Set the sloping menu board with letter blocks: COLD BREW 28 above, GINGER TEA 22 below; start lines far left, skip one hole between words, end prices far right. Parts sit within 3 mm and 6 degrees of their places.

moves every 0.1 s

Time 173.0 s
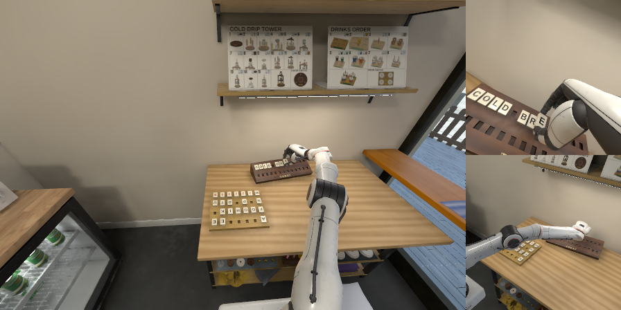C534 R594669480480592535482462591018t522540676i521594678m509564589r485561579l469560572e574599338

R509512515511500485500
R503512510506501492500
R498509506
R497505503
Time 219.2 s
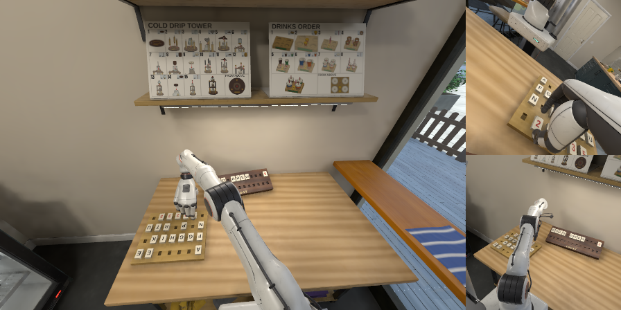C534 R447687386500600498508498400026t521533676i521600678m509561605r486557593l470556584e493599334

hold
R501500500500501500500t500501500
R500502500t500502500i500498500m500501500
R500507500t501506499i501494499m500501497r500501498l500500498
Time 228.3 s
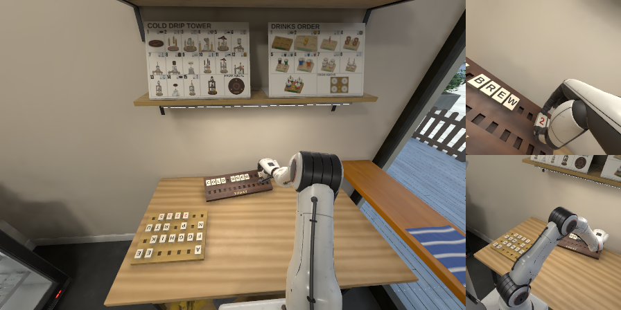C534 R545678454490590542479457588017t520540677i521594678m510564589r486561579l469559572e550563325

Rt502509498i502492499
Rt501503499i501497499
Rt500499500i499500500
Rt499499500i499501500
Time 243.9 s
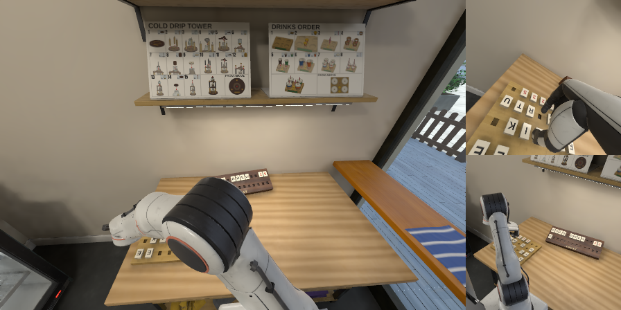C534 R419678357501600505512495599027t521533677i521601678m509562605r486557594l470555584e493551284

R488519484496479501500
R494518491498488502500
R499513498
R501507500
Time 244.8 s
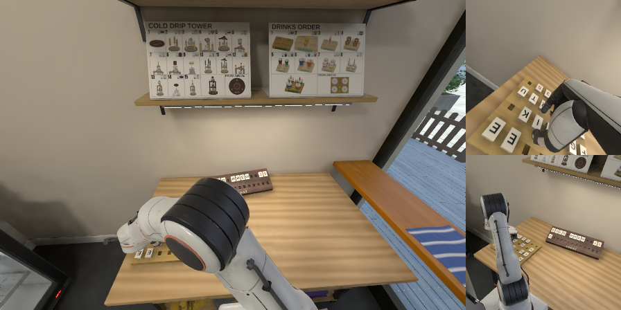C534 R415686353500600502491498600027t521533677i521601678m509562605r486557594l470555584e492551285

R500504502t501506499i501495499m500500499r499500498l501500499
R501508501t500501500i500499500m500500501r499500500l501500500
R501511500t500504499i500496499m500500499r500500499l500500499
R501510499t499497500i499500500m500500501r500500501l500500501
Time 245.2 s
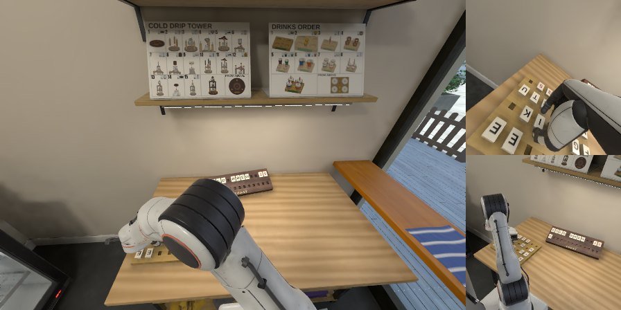C534 R415690353500600500492500600022t522537676i522598677m509562605r486557593l470555584e489553286

R501507499
Ri500501501
R502502500t500498501
Ri500501500
Rt500503500i500497500m500500498r500501498l500500498
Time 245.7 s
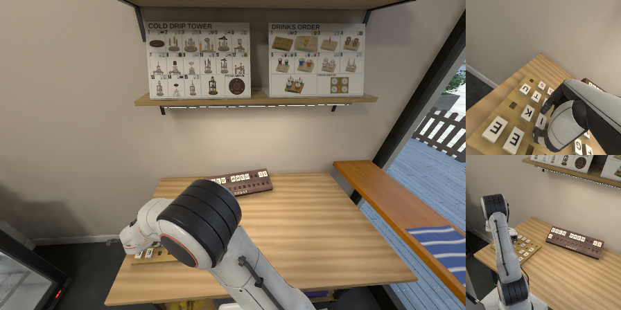C534 R415691353500600501492499600023t521536676i522598678m509562605r486557594l470555585e489554287

Rt500505499i500495499m500500496r500500496l501500496
Rt501509498i501491498m500500495r500500496l501501496
Rt501512498i501490498m500500495r500500496l501501496
R501500500t501511498m500500495r500500496l501501496
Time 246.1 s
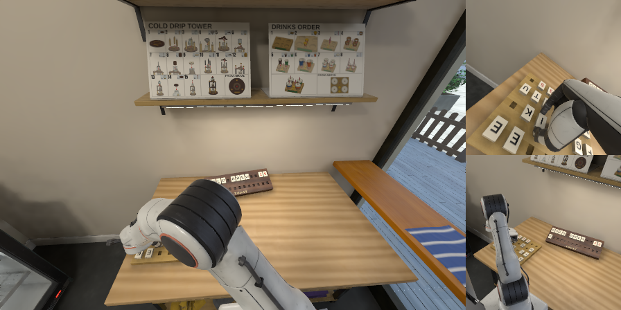C534 R415692353500600500492500600018t521538676i522594677m509562601r486557590l470556581e489554287

R501498500i501492498m500500496r500501496
R501493500t501511498i501490498m500500496r500501496l500501497
R502487500501501500500m500500496r500501496l500501497
R504480502501505500500m500500496r500501496l500501497
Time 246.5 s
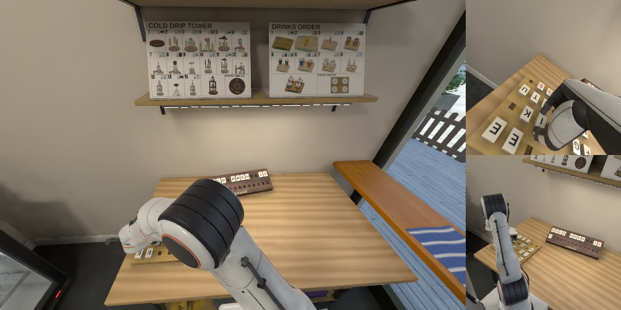C534 R415690353500600501492499600017t522539676i522594677m509562595r486558585l470557576e490553286

R508474507501510500500m500501496r500501497l500501497
R515474514502520501500
R523478521504530501500m500502498r499502498l500501499
R527484526505536502500
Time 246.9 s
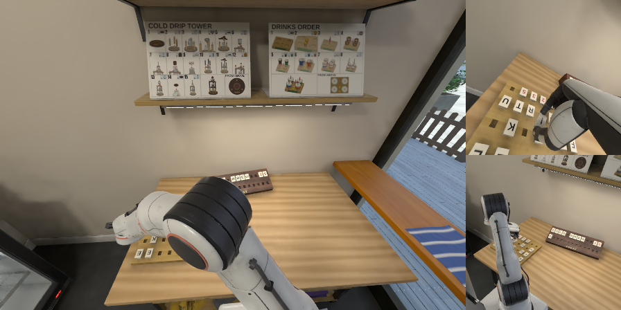C534 R421679359499600505522496598017t522540676i522594678m509563590r486559581l469559573e492551285

R529487529505540503500
R530490529504542504500
R530491529504542505500
R531493529504542506500
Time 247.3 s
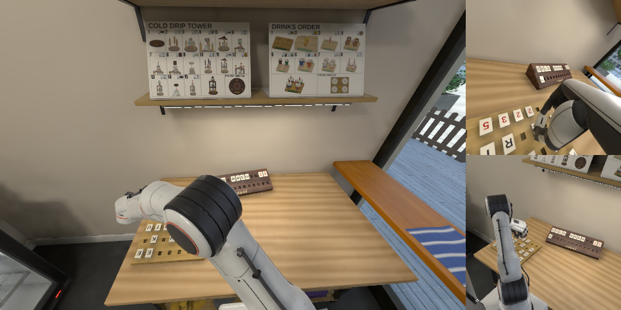C534 R432674371497599512570494572018t522540676i522594678m509564589r486560580l469559573e489556292

R531494530504542506500
R531495531504542507500
R530496530504541508500
R532497530504541510500
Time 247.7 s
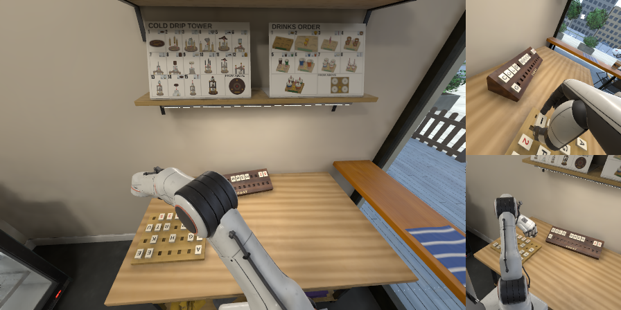C534 R446671386496598522600502508018t522540676i522594678m509564589r486560580l469559573e488564304

R531498530503540511500
R531499531503540512500
R531499531503540513500
R531500530503539515500
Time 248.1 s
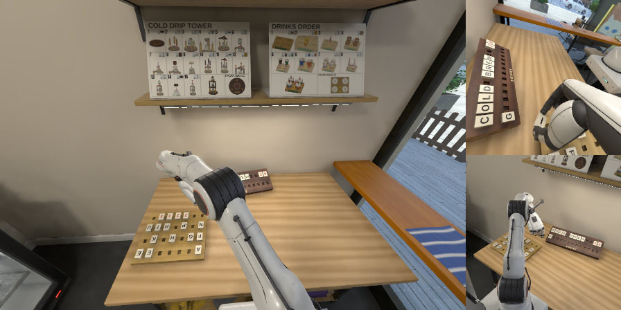C534 R458671399495596529588518455018t522540676i522594678m509564589r486560580l469559573e494570317

R530502531503538515500
R529504531503536515500
R526507529503532515500
R519511524502524512500
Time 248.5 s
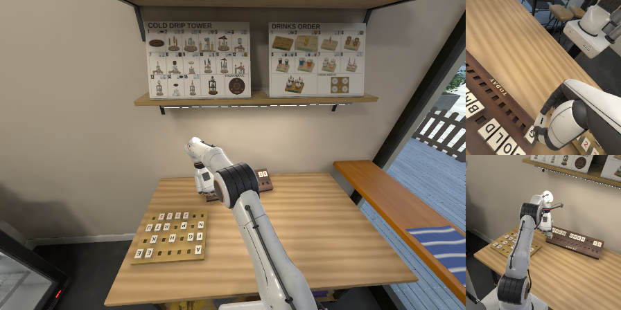C534 R471673414494593537538537415018t522540676i522594678m509564589r486560580l469559573e504575327

R512515520502515509500
R505515512502507505500
R502510506t500510498r500501499
R500505502501499501500
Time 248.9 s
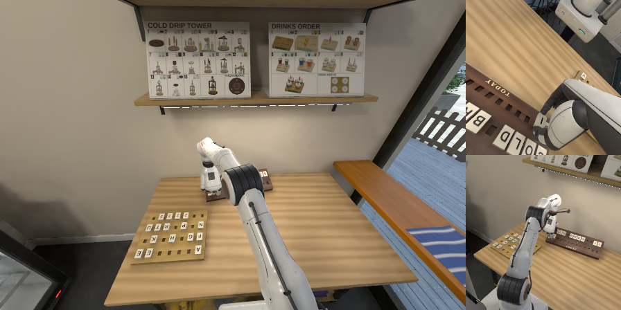C534 R474680420492592539522540411018t521540676i522594678m509564589r486560580l469559573e507580332

hold
hold
hold
hold
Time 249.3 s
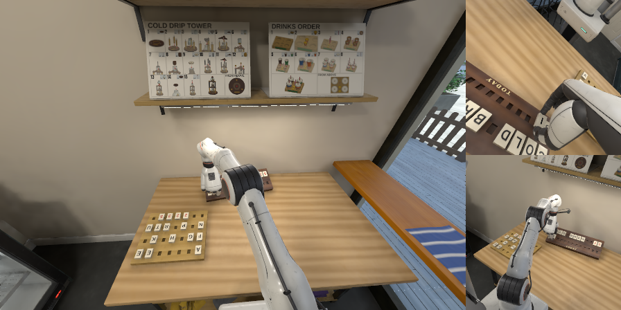C534 R473680421492591540522540411018t521540676i522594678m509564589r486561580l469559573e507580332

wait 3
R500502499
R500505500499499501500
R500507502
R501507503
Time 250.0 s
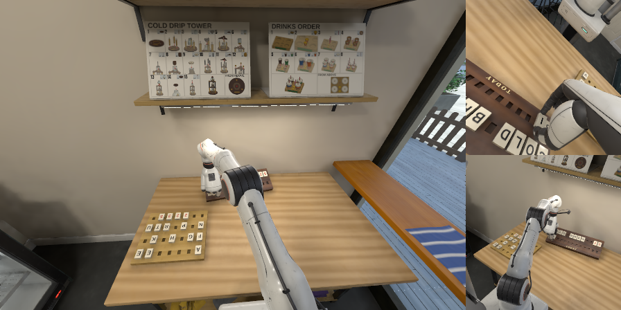C534 R473682421491592539523540411018t521540676i522594678m509564589r486561580l469559573e507582333

R500505502
R500503501
R501502500
hold
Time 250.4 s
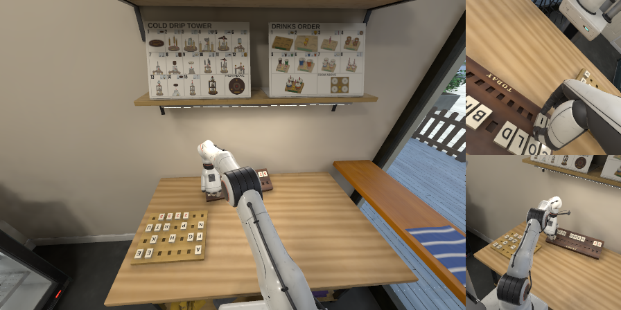C534 R473684422491592539523540411018t521540676i522594678m509564589r486561580l469559573e506584334

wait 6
Rt500505499i501495499
Rt500501500i500499500
Rt500499500i500501500
Rt500498500i500502500
Rt500498500i500502500
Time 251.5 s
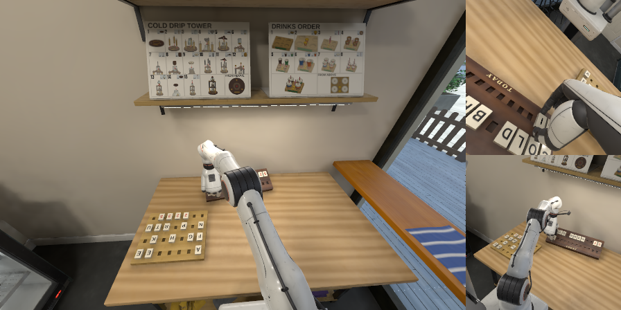C534 R473685422490592539523540411021t521537677i522596678m509564589r486561580l469559573e506584334

Rt500498500i500503500
Rt500496500m500499502r500499502l500499502
Ri500502500m500498507r500497504l500500504
hold
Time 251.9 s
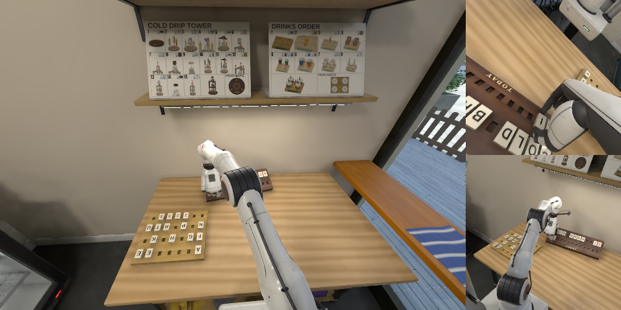C534 R473685422491592539523540411024t521535676i522599678m509563592r486559582l468559575e506584334

R501498499r500499503l501500502
R501496498t501497500l501499501
R502491496r500501502
R502486491500497498500l500499501
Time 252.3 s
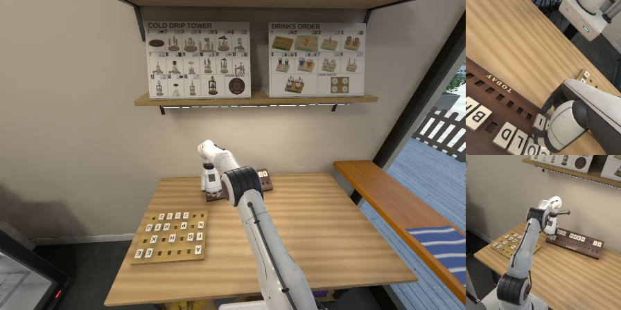C534 R473684422490592539523540411025t521534676i522599678m509562596r486558585l469558577e507582333

R500480485499490495500t500499500
R497481479498480491500m500500504r500500503l500500502
R495486477498469486500i500501500m499500506r500498504l500500502
R493492475498462483500t500501500m499500503r500498505l500500502
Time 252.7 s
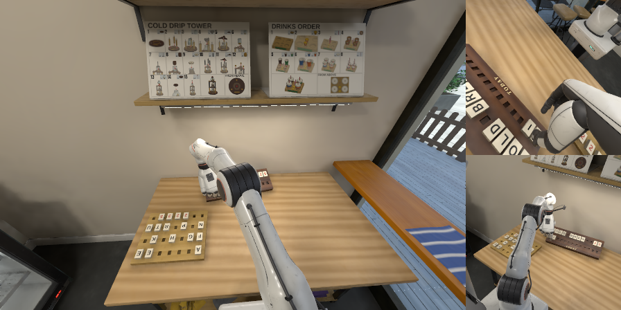C534 R472676414491593535552534422027t522532676i522600678m509562600r486558588l469558579e503575327

R491494474498459483500m500500503r500499504l500500502
R491495474497458483500m500500503r500500503l501500502
R492496474497457484500r500501502l501500502
R492498475497457485500m500500503
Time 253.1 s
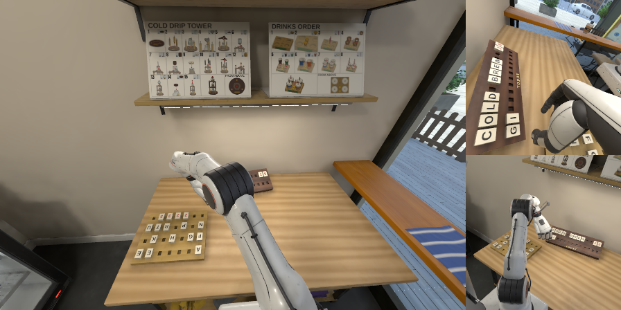C534 R469674404493596527591517463027t522533676i522601678m509562603r486557592l469558581e497566315

R491499474497456486500r500500501l500499501
R491500475497456488500l500499501
R491500475496456489500
R491501475496455490500l501499501
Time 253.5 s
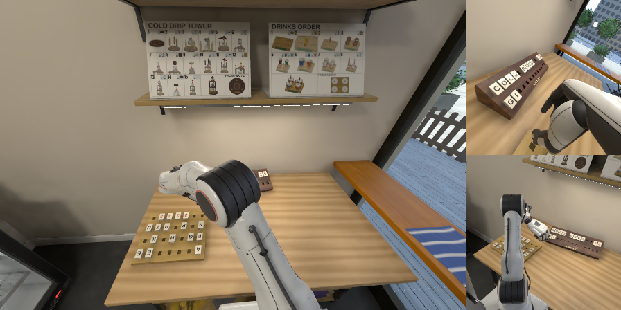C534 R465675392496598517593497537026t522533676i522601678m509561605r486557594l469557583e498555302

R491502475496455492500l501499501
R492503475496456493500l501499501
R492503475496457494500
R492505476495457496500l500500501
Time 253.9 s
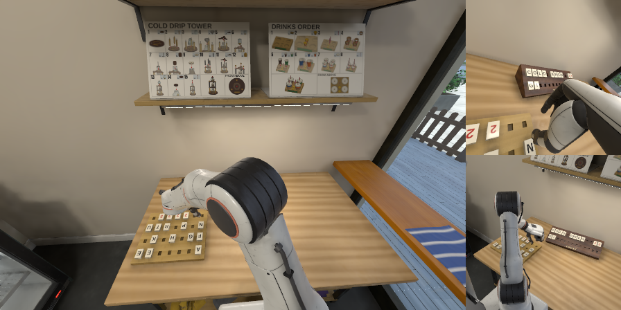C534 R461676381500600509548493587026t522533676i522601678m509561605r486557594l470556584e506546291

R493507478495459498500
R495512482496465499500
R496517486497474499500
R498518491498485500500
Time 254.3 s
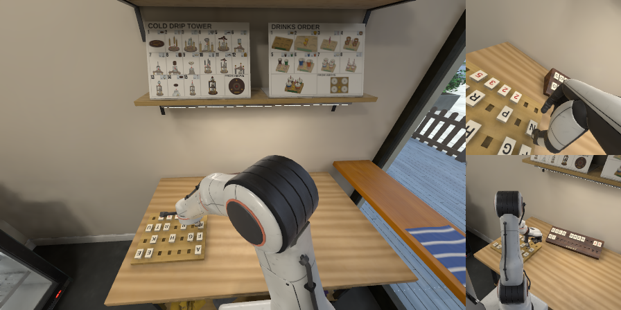C534 R458681374501600503501497600026t522533676i522601678m509561605r486557594l470556585e512542288

R499514496498494501500
R500508499
R501504500
hold
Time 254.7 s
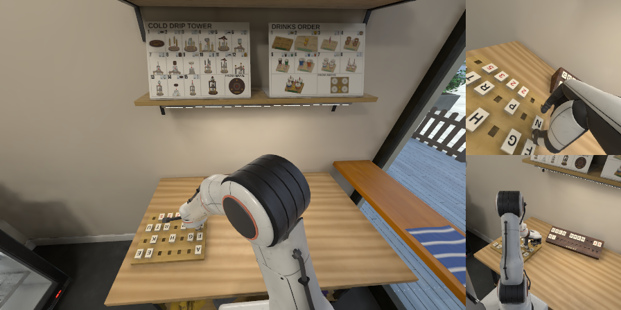C534 R457687372501600500492500600026t522533676i522601678m509561605r486557594l470556585e511544290

hold
hold
hold
R501499500
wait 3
R501501499501500500500
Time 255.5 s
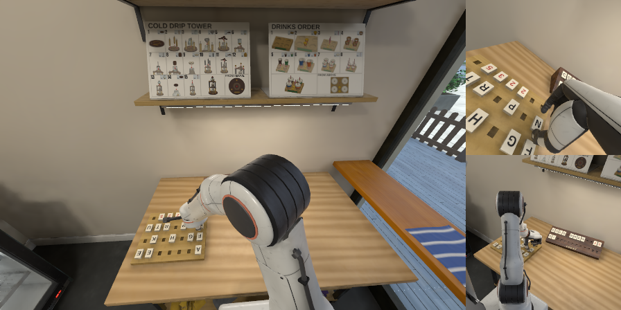C534 R457687372500600500492500600026t522533676i522601678m509561605r486557594l470556585e511544290

R501503499t500504499i500495499m500500498r500500498l501500499
R501506498t499500500i500499500m500501500r499500500l501500500
R501509499t500504500i500496500m500500499r500500499l500500499
R501510499t501508499i501492499m500500496r500500496l500500496
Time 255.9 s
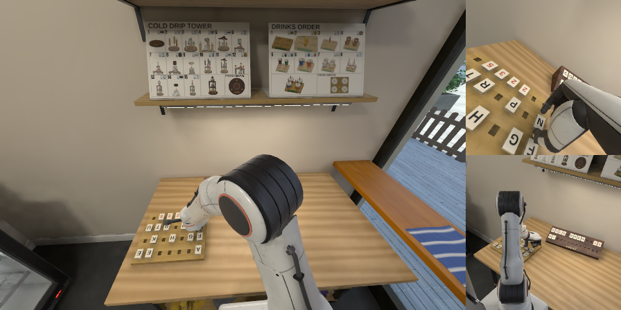C534 R457690372501600501492499600022t522536676i522597678m509562604r486557593l470556584e510545291

R501508500t500499500i499500500m500500501r500500501l500500501
R501503500501499501500
Rt500495501i499505501l500500502
R501502499500500500500i500501500
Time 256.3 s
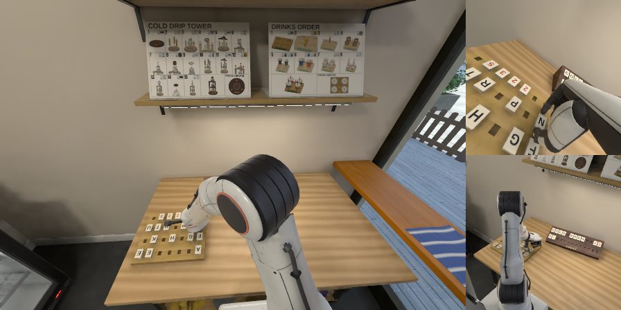C534 R457691372500600502492498600023t522536676i521599678m509562605r486557594l469556585e509545292

hold
Rt500495502l501500500
Rt500496501i500498500
Rt500497501i500493500
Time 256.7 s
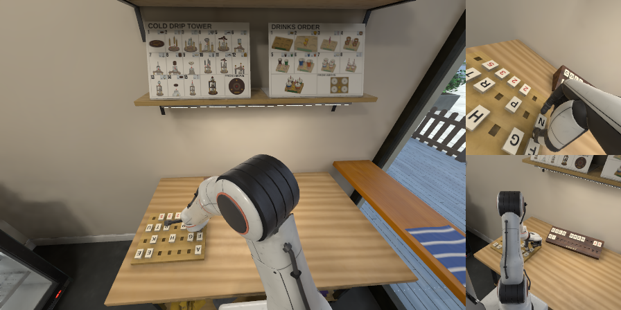C534 R457691372500600501492499600022t521536676i522598678m509562605r486557594l470556585e509545292

Ri500489500
Rt500501500i500500499
Rt501506499i501499499m500500497r500501497l500500498
Rt501510498i501495498m500499495r500500496l501500496
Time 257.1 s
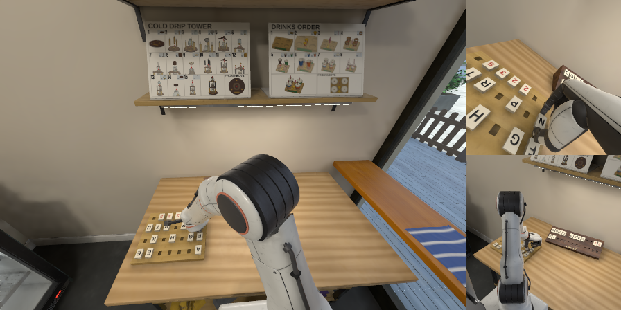C534 R457691372500600501492499600019t521538676i522594677m509562603r486557592l470556583e509545292

Rt501510498i501492498r500500496
R501500500t501511498i501491498m500500495r500500496l501501496
R502497500m500500495r500500496l501501496
R501493500m500500496r500501496
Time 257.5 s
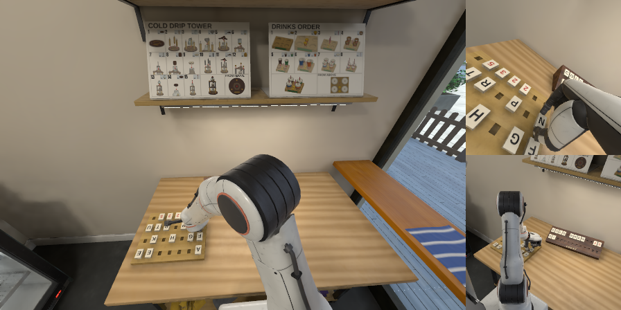C534 R458691372500600501492499600017t521539676i522593677m509561597r486557587l470557578e509545292

R501488500501501500500i501491498m500500496r500501496l500501497
R503480503502506500500m500500496r500501496l500501497
R505475506502512501500i501490498m500500496r500501496l500501497
R507475511503524502500t501510498m500501497r500501497l500501497
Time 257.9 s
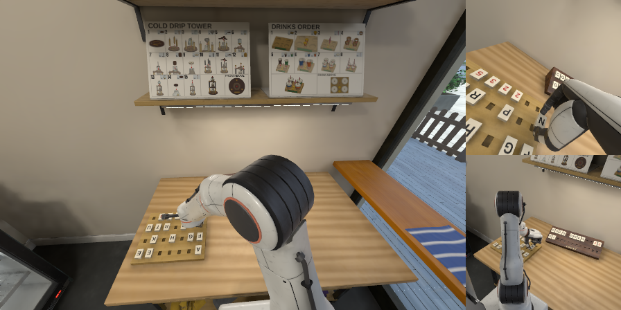C534 R458684373499600503501497600017t521539676i522593677m509561592r486558583l470558575e512543288

R510480517504535502500
R512485520504541503500m500502498r499502498l500501498
R514489522504543504500
R514491523504544504500
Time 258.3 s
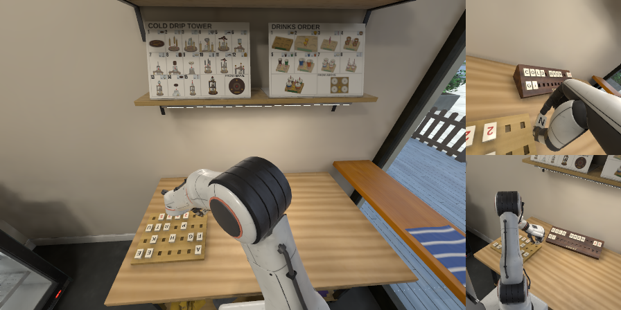C534 R464676384497599512563493577018t521539676i522593678m509563589r486560580l469559572e506546292

R514492523504545505500t501511498m500501499r500502499
R514493523504546507500
R515495524504545508500
R515496524504545510500
